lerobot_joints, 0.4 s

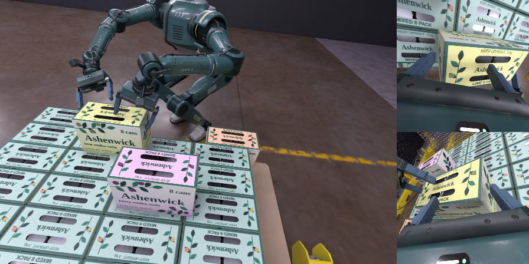R joints 90 -13 -120 37 7 22 -59, 629 232 616, 33 86 -39, 81 -47 -35, 110. L joints 86 62 -81 77 95 -77 56, 561 395 615, 26 -21 -94, 63 -70 33, 110. Torso joints 17. Camera 789 952 1072, -53 -53 -66, -76 65 9
{"right_j1.pos": 89.8, "right_j2.pos": -13.0, "right_j3.pos": -120.1, "right_j4.pos": 37.1, "right_j5.pos": 7.1, "right_j6.pos": 22.2, "right_j7.pos": -58.5, "right_grip.pos": 100, "left_j1.pos": 86.3, "left_j2.pos": 62.2, "left_j3.pos": -80.8, "left_j4.pos": 76.8, "left_j5.pos": 95.4, "left_j6.pos": -77.5, "left_j7.pos": 56.1, "left_grip.pos": 100, "t1.pos": 16.5}

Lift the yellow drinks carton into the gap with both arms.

{"right_j1.pos": 90.0, "right_j2.pos": -14.1, "right_j3.pos": -120.4, "right_j4.pos": 37.0, "right_j5.pos": 7.0, "right_j6.pos": 21.3, "right_j7.pos": -57.7, "right_grip.pos": 100, "left_j1.pos": 86.3, "left_j2.pos": 60.6, "left_j3.pos": -80.8, "left_j4.pos": 75.5, "left_j5.pos": 95.0, "left_j6.pos": -77.4, "left_j7.pos": 56.5, "left_grip.pos": 100, "t1.pos": 16.5}
